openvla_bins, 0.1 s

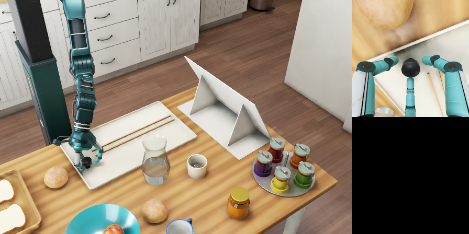R -346 170 1520, 0 76 65, 28 -62 73, 58, tips 0 -37 153, 32 19 152, -32 19 153. Base. Camera 1155, 0 -76 -65

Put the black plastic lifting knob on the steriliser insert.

128 128 128 128 128 128 77 128 133 128 124 126 128 132 126 128 128 128 128
